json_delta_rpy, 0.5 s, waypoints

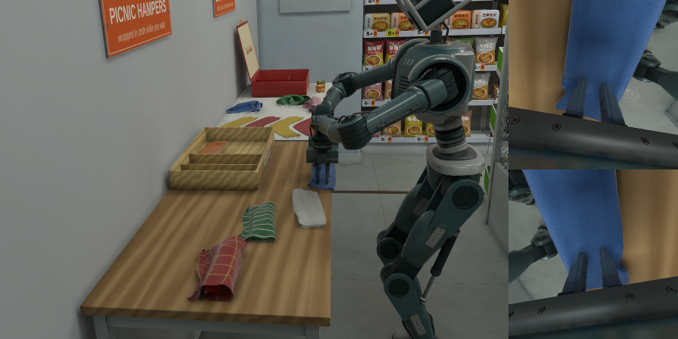R 400 -52 14, 0 1 -100, 100 0 0, 20. L 401 94 14, 0 0 -100, -100 0 0, 20. Base. Camera 362 1897 706, 15 -93 -34, -99 -14 -4

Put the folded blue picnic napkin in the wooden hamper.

{"right": {"position": {"x": -9.4, "y": -1.0, "z": -2.0}, "rotation": {"roll": -0.1, "pitch": 0.3, "yaw": 0.0}}, "left": {"position": {"x": -10.4, "y": 0.1, "z": -2.0}, "rotation": {"roll": 0.1, "pitch": 0.3, "yaw": 0.0}}, "base": {"forward": 0.3, "left": -0.2, "turn_left": 0.0}}
